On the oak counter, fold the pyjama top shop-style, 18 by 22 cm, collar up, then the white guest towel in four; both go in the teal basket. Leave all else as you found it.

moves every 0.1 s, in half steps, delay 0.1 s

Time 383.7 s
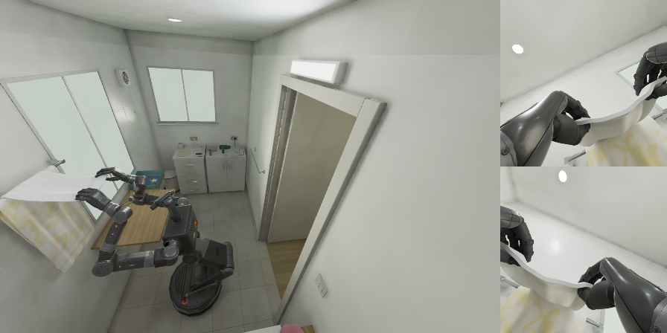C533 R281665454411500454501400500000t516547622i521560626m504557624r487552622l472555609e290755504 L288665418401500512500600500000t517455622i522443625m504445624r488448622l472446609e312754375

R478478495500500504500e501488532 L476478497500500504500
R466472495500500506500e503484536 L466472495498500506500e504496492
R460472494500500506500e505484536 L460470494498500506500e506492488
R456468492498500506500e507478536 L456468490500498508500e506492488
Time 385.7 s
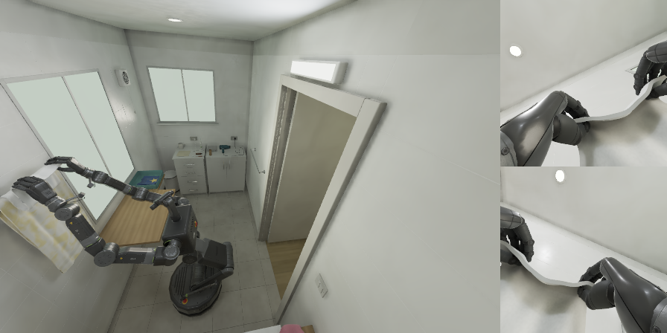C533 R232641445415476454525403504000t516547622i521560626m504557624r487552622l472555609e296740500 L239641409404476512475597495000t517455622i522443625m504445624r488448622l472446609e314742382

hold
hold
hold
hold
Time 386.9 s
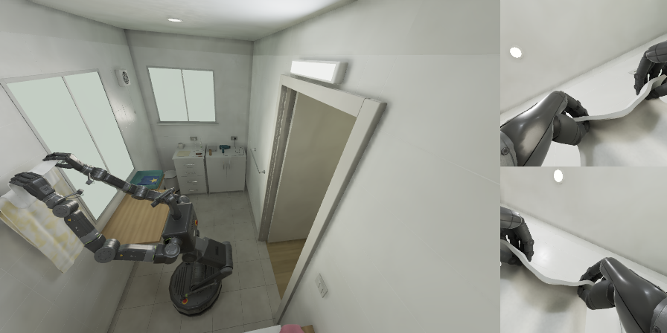C533 R234633445415475454526403505000t516547622i521560626m504557624r487552622l472555609e299732498 L240633409404475512474596495000t517455622i522443625m504445624r488448622l472446609e316735384

R502444502e522438489 L502444500e515438515
R502454502e516448493 L502452500e512448510
R500460500e512454494 L500460500e510454508
R500458500e514450495 L500456502e510452508
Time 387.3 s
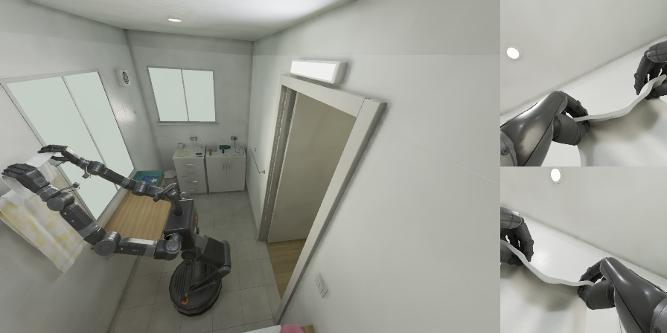C533 R234622445415475454526404505000t516547622i521560626m504557624r487552622l472555609e303720496 L240622409404475512474596495000t517455622i522443625m504445624r488448622l472446609e319723387

R502458502e510454496 L502458502e508456506
R502456502e512450496 L502456500e508452506
R502456502e512450494 L502456500e508452504
R502458500500500498500e510452496 L500458500e506454504
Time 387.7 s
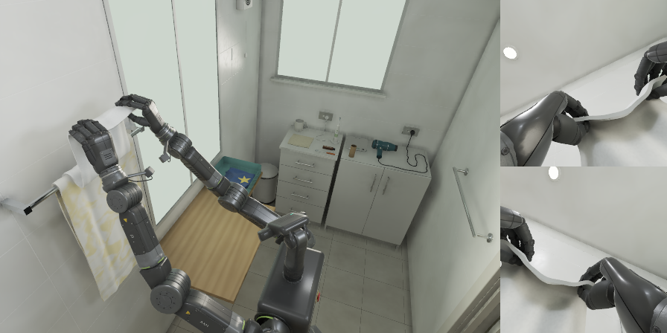C535 R399602472403475502525404491000t516547622i521560626m504557624r487552622l472555609e487699480 L387602438422475557475596509000t517455622i522443625m504445624r488448622l472446609e448702380

R500460500e505454493 L500460500e505456502
R500460500e504456494 L501460502e505458502
R501460502e504456494 L501460502e505456502
R503458501e504456495 L500460500e504456500
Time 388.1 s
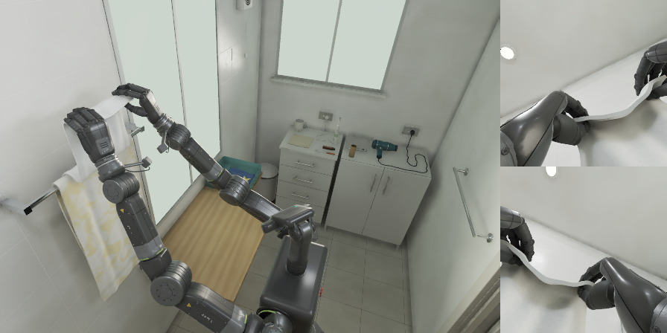C535 R398594473403476502524403492000t516547622i521560626m504557624r487552622l472555609e488689479 L387594438422475557475596509000t517455622i522443625m504445624r488448622l472446609e449693380

R503466501e498466501 L504464498499500498500e498466501
R502476499e492484506 L504476498e493482504
L504488500500500500500e495494503
hold
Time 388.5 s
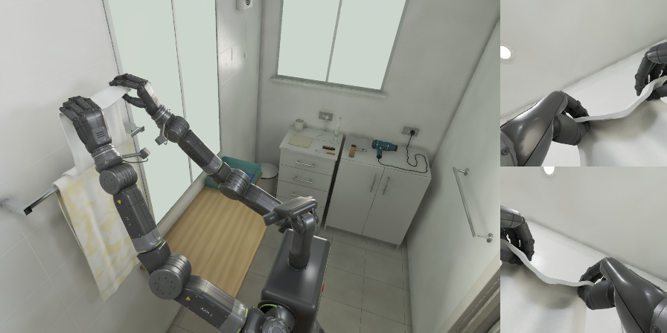C535 R398587473403476502524403492000t516547622i521560626m504557624r487552622l472555609e488683479 L386587438422476557476597508000t517455622i522443625m504445624r488448622l472446609e449686380

hold
hold
hold
hold
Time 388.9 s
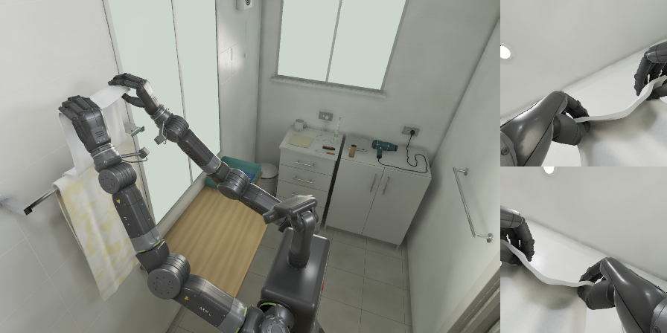C535 R398587473403476502524403492000t516547622i521560626m504557624r487552622l472555609e487683480 L386587438422476557476597508000t517455622i522443625m504445624r488448622l472446609e449686380

R504498500
hold
hold
L504498500
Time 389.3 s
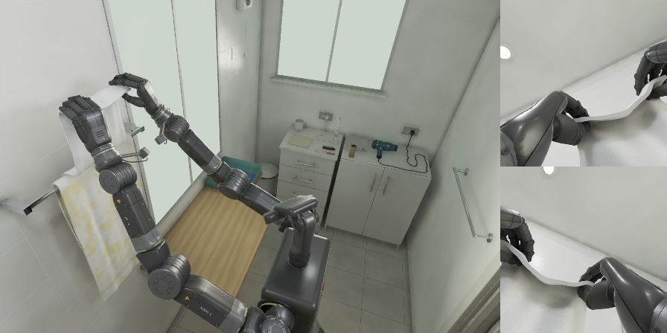C535 R398587473403476502524403492000t516547622i521560626m504557624r487552622l472555609e487683480 L386587438422476557476597508000t517455622i522443625m504445624r488448622l472446609e449686380

hold
hold
hold
hold
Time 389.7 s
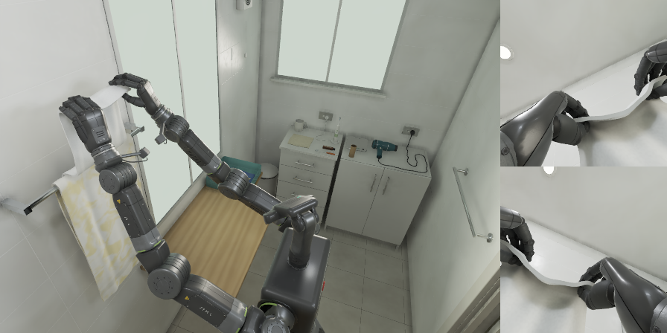C535 R398587473403476502524403492000t516547622i521560626m504557624r487552622l472555609e487683480 L386587438422475557476597508000t517455622i522443625m504445624r488448622l472446609e449686380

hold
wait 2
R506498499 L506498499
R508498498 L508498498 B502500500
R511498499 L511498499 B503501500
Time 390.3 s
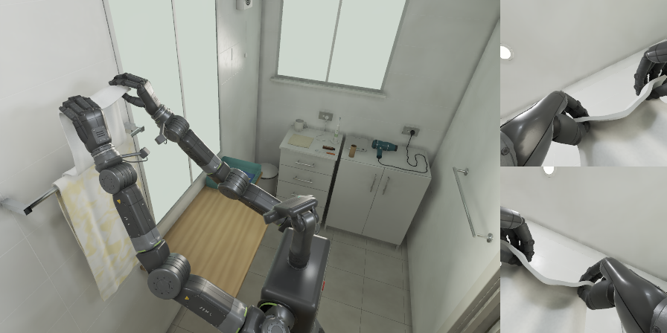C535 R398587473403476502524403492000t516547622i521560626m504557624r487552622l472555609e487683480 L386587438422475557476597508000t517455622i522443625m504445624r488448622l472446609e449686380

R512498501 L511498499 B504501500
R513498498 L511500499 B505502500
R519498497 L517498498 B507502500
R520498499 L521498498 B507502500
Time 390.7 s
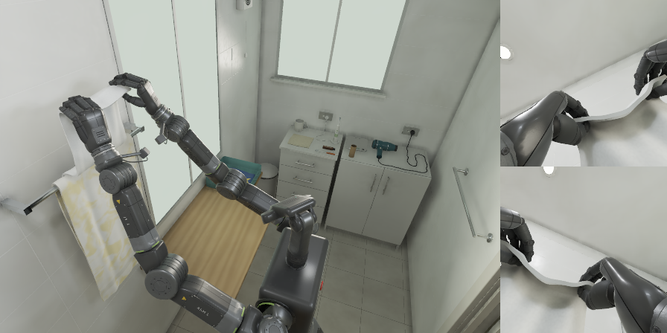C535 R398587473403476502524403492000t516547622i521560626m504557624r487552622l472555609e485684481 L386587438422476557476597508000t517455622i522443625m504445624r488448622l472446609e447687381

R521498498 L521496498 B508502500
R526496498 L524496499 B509503500
R528496497 L528496497 B510503500
R526500498 L528500497 B511503500
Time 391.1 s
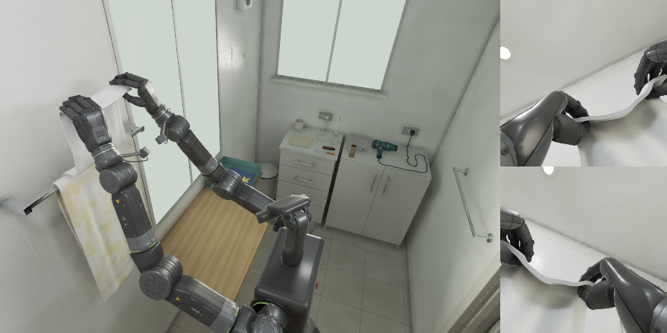C535 R398587473403476502524403492000t516547622i521560626m504557624r487552622l472555609e481687484 L386587438422475557476597508000t517455622i522443625m504445624r488448622l472446609e442689382

R529498496 L529498496 B512503500
R530498498 L530498498 B513504500
R532498497 L532498497 B514504500
R536496495 L537498497 B515504500
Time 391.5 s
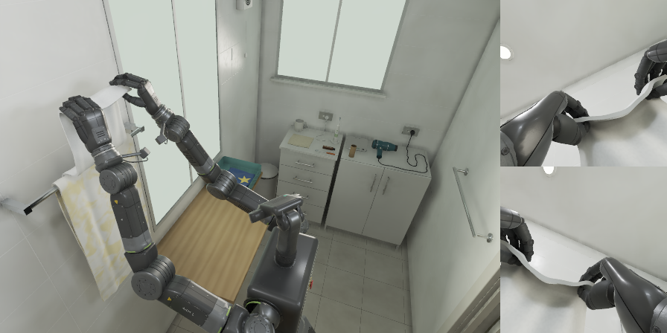C535 R398587473403476502524403492000t516547622i521560626m504557624r487552622l472555609e475690487 L386587438422476557476597508000t517455622i522443625m504445624r488448622l472446609e436692383

R536496495 L536498495 B515504500
R536498495 L537498497 B515504500
R538498496 L538496496 B515504500
R538498496 L538496496 B515504500
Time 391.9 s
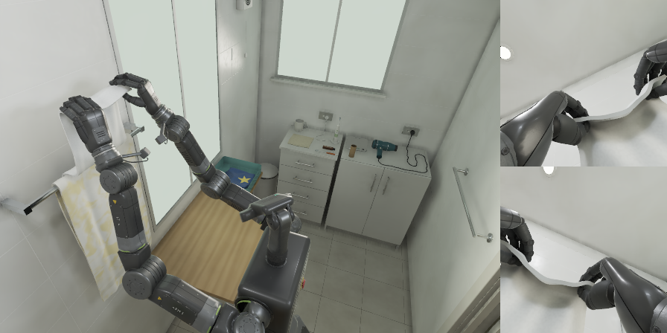C535 R398587473403476502524403492000t516547622i521560626m504557624r487552622l472555609e468693491 L386587438422476557476597508000t517455622i522443625m504445624r488448622l472446609e429695385

R541498497 L540496495 B516505500
R538498496 L538498496 B517505500
R536498495 L538500496 B517505500
R536498495 L537500497 B517505500
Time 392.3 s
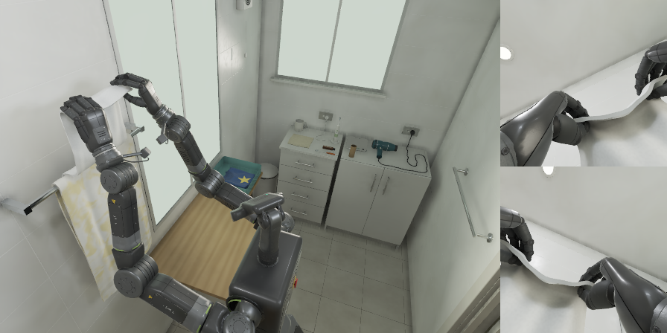C535 R399587473403475502524403492000t516547622i521560626m504557624r487552622l472555609e462695494 L387587438422475557476597508000t517455622i522443625m504445624r488448622l472446609e422696386

R540498495 L538498496 B516505500
R540496495 L538496496 B516504500
R542496494 L542496494 B516504501
R539496498 L540496495 B516504500
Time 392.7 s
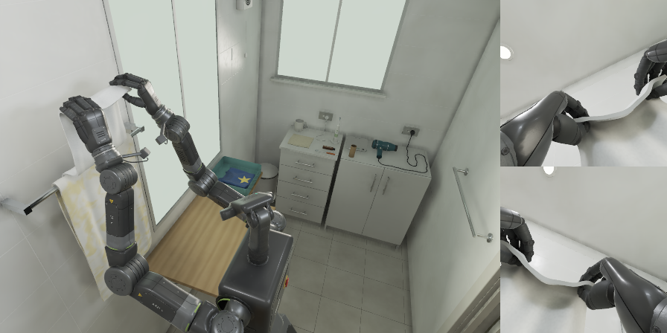C535 R399587473403476502524403492000t516547622i521560626m504557624r487552622l472555609e455695497 L387587438422475557476597508000t517455622i522443625m504445624r488448622l472446609e414697388

R537498497 L537498497 B515504500
R534498496 L534498496 B515504500
R533498494 L534498496 B514504500
R533496494 L533498494 B514504500
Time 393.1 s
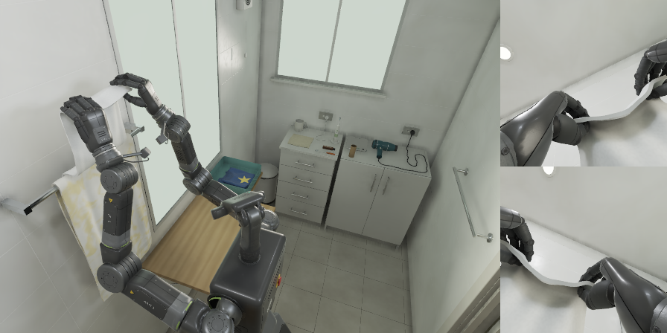C535 R399587473403476502524403492000t516547622i521560626m504557624r487552622l472555609e449696500 L387587438422476557476597508000t517455622i522443625m504445624r488448622l472446609e408697390

R531498495 L531498495 B513504500
R531498495 L531496495 B512504500
R529498496 L528498497 B511503500
R527496495 L527498495 B511503500
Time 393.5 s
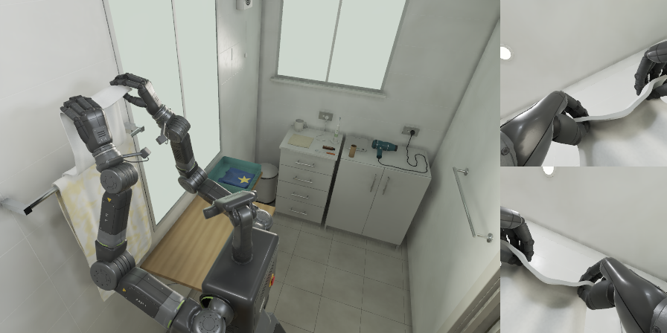C535 R399587473403476502524403492000t516547622i521560626m504557624r487552622l472555609e444696502 L387587438422475557476597508000t517455622i522443625m504445624r488448622l472446609e403696392

R525496496 L526498498 B510503500
R521498496 L521498498 B508502500
R518498495 L518498495 B507502500
R519498497 L521496496 B507502500
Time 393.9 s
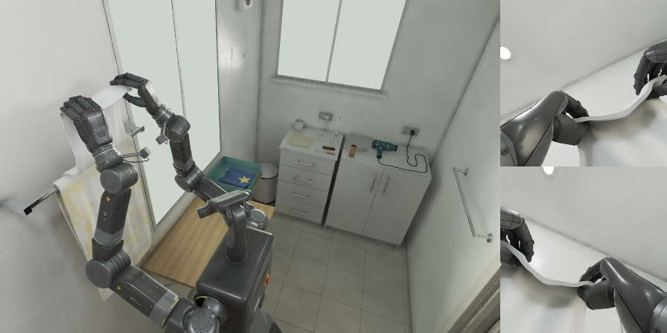C535 R399587473403476502524403492000t516547622i521560626m504557624r487552622l472555609e440695503 L387587438422476557476597508000t517455622i522443625m504445624r488448622l472446609e399695393

R517498498 L516498496 B506502500
R512498496 L510500497 B504501500
R510498497 L508498498 B503501500
L510496497
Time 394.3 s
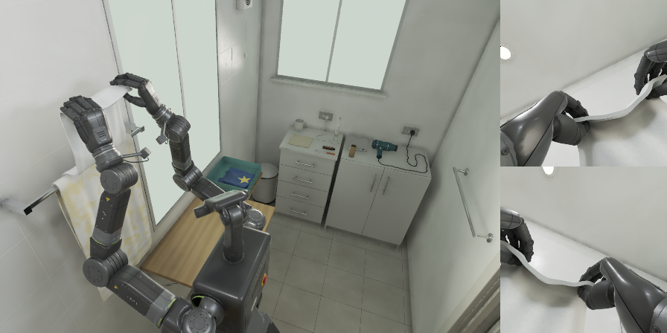C535 R399587473403476502524403492000t516547622i521560626m504557624r487552622l472555609e438695504 L387587438422476557476597508000t517455622i522443625m504445624r488448622l472446609e397695394

hold
hold
hold
hold
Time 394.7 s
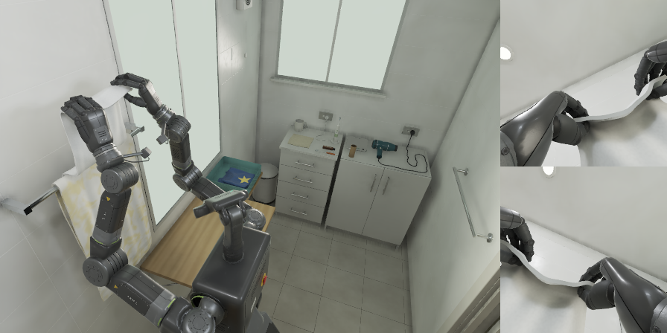C535 R399587473403476502524403492000t516547622i521560626m504557624r487552622l472555609e438695504 L387587438422475557476597508000t517455622i522443625m504445624r488448622l472446609e397695394

R501498497
hold
hold
hold
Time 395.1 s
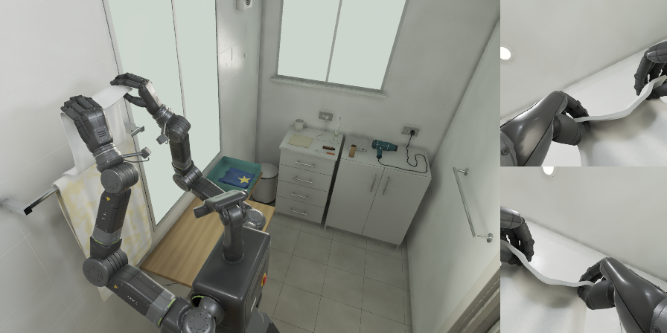C535 R399587473403476502524403492000t516547622i521560626m504557624r487552622l472555609e438695504 L387587438422476557476597508000t517455622i522443625m504445624r488448622l472446609e397695394

hold
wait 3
R494496501501500502500 L496496500501500502500
R486492503e506498508 L486492503502500504500e495498485
R479490504502500504500e508494512 L479490504502500504500e494494479
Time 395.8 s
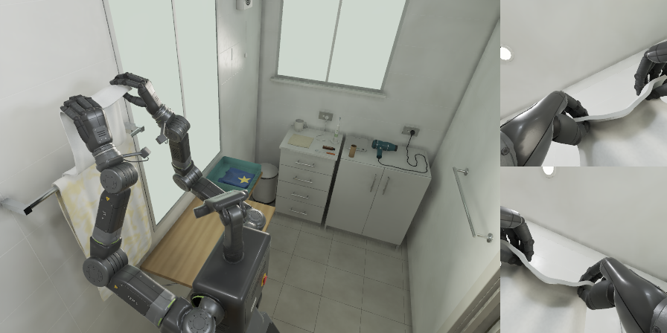C535 R398587473403475502525403491000t516547622i521560626m504557624r487552622l472555609e438695504 L387587438422475557475596509000t517455622i522443625m504445624r488448622l472446609e397695394

R479486504501500506500e507494510 L477488503500500504500e494492479
R478484505501500506500 L479484504501500506500e494488476
R478482505503500505500e506490504 L478484505503500505500e495486473
R479480504503500505500e510486506 L478482505503500505500e498484474
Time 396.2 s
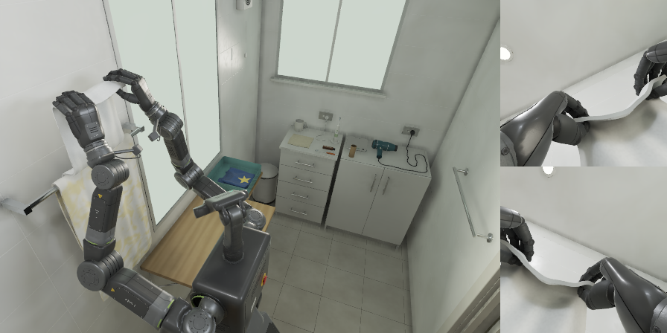C535 R393584475404472502528404491000t516547622i521560626m504557624r487552622l472555609e439693505 L381584440423472557472595509000t517455622i522443625m504445624r488448622l472446609e395693389

R480478506501500506500e507484501 L479478504503502505500e500480478
R482476505501500506500 L484476504501502506500
R483472502503500505500 L484474504501500506500
R487470502503500505500 L487472502
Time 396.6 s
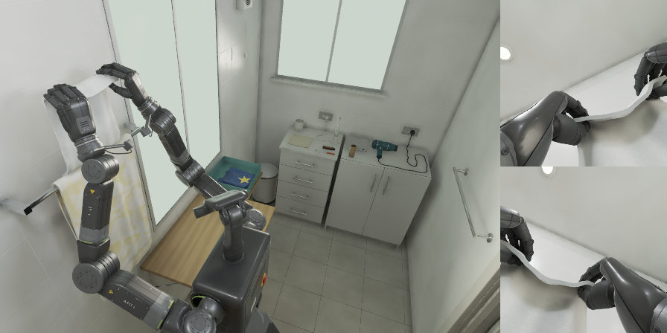C535 R388580476405468501532406489000t516547622i521560626m504557624r487552622l472555609e441690505 L377580441424468557468594511000t517455622i522443625m504445624r488448622l472446609e395689385

R492470502501500506500 L490470503503500505500
R494466501501500506500 L494466501
R494464501 L494464501503500505500
R496462500502500504500 L495460498503500505500
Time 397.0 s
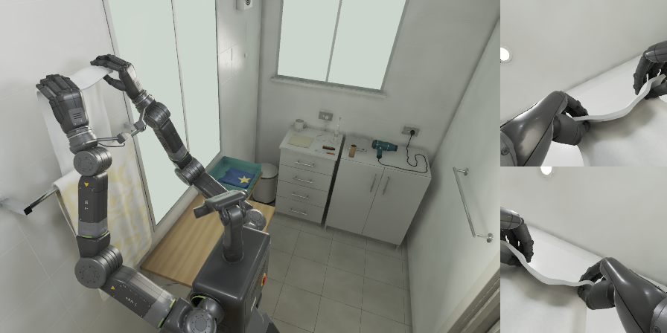C535 R386573477406465501535407488000t516547622i521560626m504557624r487552622l472555609e441686502 L374573442425465556466593512000t517455622i522443625m504445624r488448622l472446609e398685386

R496460500503500505500 L496460500
R496460500 L497460499502500504500
R497460499500500504500 L498460501500500504500
R499460498500500504500 L497462499500500504500
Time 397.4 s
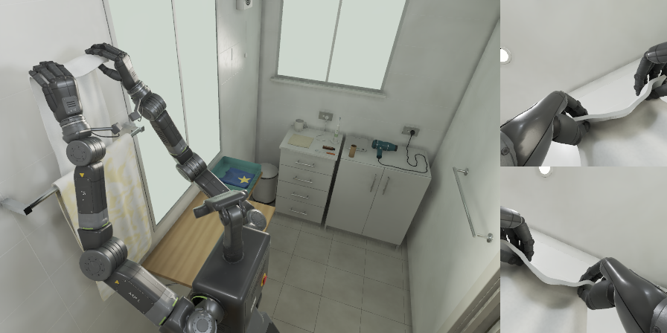C535 R384565478407462500537408487000t516547622i521560626m504557624r487552622l472555609e444678499 L372565443426462556463592513000t517455622i522443625m504445624r488448622l472446609e402678387

R498462496502500504500 L501462497502500504500
R501462497 L501464497502500504500e533460499
R501464497501500502500 L502464499e538456494
R503468496 L502466495e539460498
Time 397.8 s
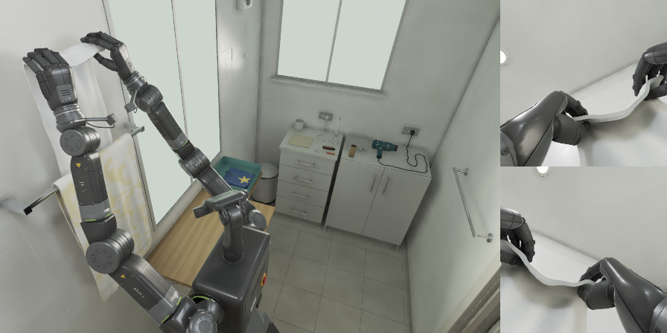C535 R383558478408461500539409487000t516547622i521560626m504557625r487552622l472555609e449670494 L371558443427460556461591513000t517455622i522443625m504445624r488448622l472446609e409670387

R504472498501500502500 L504472498501500502500e539466507
R504482500 L503482496e525480505
Le510492502
hold
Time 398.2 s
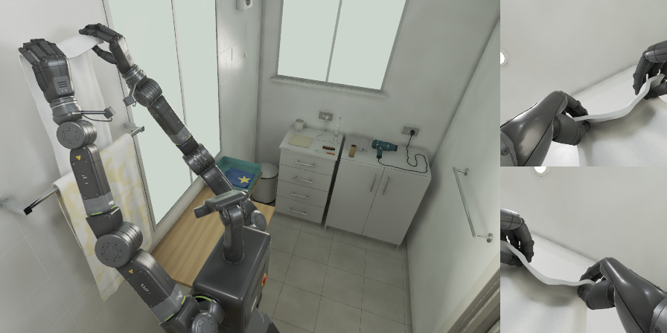C535 R384553477408460500540409486000t516547622i521560626m504557625r487552622l472555609e454662490 L372553443428460556460591513000t517455622i522443625m504445624r488448622l472446609e416663387

hold
hold
hold
hold
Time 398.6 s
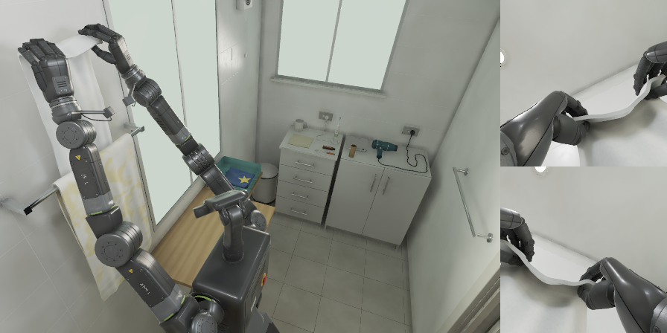C535 R383553478408460500540409486000t516547622i521560626m504557625r487552622l472555609e454662490 L371553443427460556460591513000t517455622i522443625m504445624r488448622l472446609e416662387

R509496495 L506498495
L506498495
R504498495
hold
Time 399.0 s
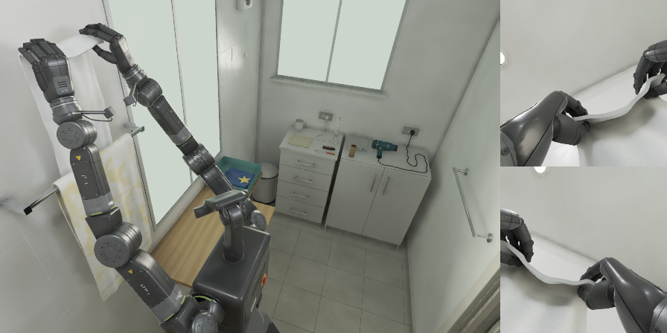C535 R384553477408460500540409486000t516547622i521560626m504557625r487552622l472555609e454662490 L372553443427460556460591513000t517455622i522443625m504445624r488448622l472446609e416663387

hold
hold
hold
hold
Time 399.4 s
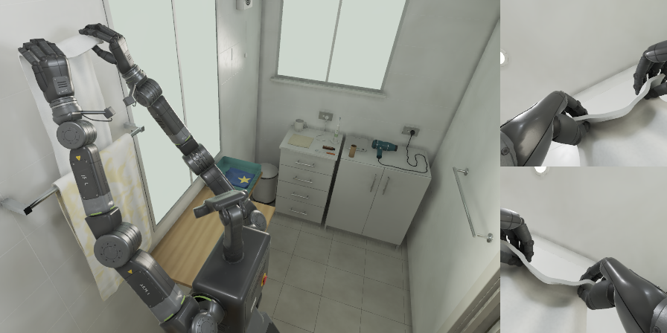C535 R384553477408460500540409486000t516547622i521560626m504557625r487552622l472555609e454663490 L372553443427460556460591513000t517455622i522443625m504445624r488448622l472446609e416663387

hold
hold
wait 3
B494500500
B482500500
